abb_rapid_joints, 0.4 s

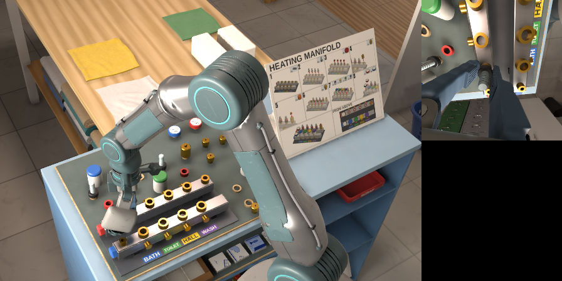R joints -24 26 117 0 37 -42, 459 195 79, -1 -1 -100, -92 39 1, 25. Torso joints 214. Base. Camera -330 502 1172, 59 -40 -70, -52 -85 5
MoveAbsJ [-24.4,26.3,117.0,-0.1,37.1,-42.5], vmax, fine, tool0;
g_MoveTo 25.1;
Set_torso [213.5];
Set_base [0.0,0.0,0.0];

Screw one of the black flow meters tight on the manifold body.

MoveAbsJ [-24.3,27.3,115.1,0.7,37.9,7.7], vmax, fine, tool0;
g_MoveTo 18.4;
Set_base [0.2,0.2,0.0];
